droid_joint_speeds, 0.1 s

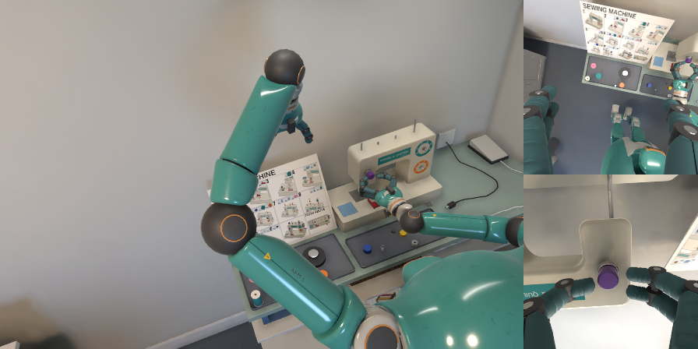R joints 44 36 -50 105 -39 -61 -7, 615 -124 199, 100 2 -1, -2 100 0, 34, tips 0 -26 129, 12 25 130, -12 25 131. L joints 150 70 -91 83 -62 110 -36, 423 230 601, 27 6 -96, 14 -99 -2, 126, tips 0 75 145, 12 -74 147, -12 -74 147. Torso joints 473. Base. Camera -246 401 1136, 75 -13 -65, -30 -94 -17

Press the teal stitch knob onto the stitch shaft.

[0.36, -0.29, 0.12, 0.22, 1.08, -0.69, -0.72, 0.59, 0.000, -0.006, 0.010, 0.000, 0.000, 0.000, 0.000, 0.000, 0.000, 0.00, 0.00, 0.00, 0.00, 0.00, 0.00, 0.00, 0.00, 0.000, 0.000, 0.000, 0.000, 0.000, 0.000, 0.000, 0.000, 0.000, 0.000, 0.000, 0.000, 0.00]
